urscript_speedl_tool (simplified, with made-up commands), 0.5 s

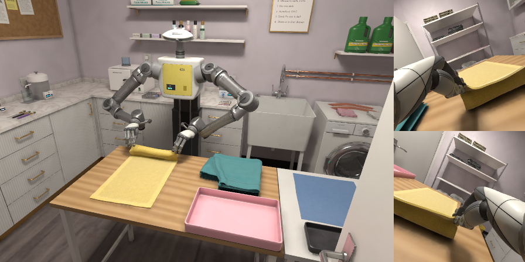R -372 649 1288, 7 81 -58, -21 -55 -81, 0, tips 17 43 135, 26 54 136, 6 52 136, -11 51 131. L -111 649 1220, -43 79 -43, 21 55 81, 0, tips 17 -42 135, 25 -53 135, 7 -54 137, -11 -51 131. Base. Camera 730, 1 40 92, 100 -2 0

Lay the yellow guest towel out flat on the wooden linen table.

right: speedl(in_tool([-0.006, -0.086, 0.019, -0.03, -0.01, 0.00]), a=5)
right: rq_move(255)
right: set_thumb([0.000, 0.000, 0.000])
right: set_index([0.000, 0.000, 0.000])
right: set_middle([0.000, 0.000, 0.000])
right: set_ring([0.000, 0.000, 0.000])
left: speedl(in_tool([-0.007, 0.086, 0.021, 0.03, 0.00, 0.01]), a=5)
left: rq_move(255)
left: set_thumb([0.000, 0.000, 0.000])
left: set_index([0.000, 0.000, 0.000])
left: set_middle([0.000, 0.000, 0.000])
left: set_ring([0.000, 0.000, 0.000])
set_base([0.000, 0.000, 0.000])
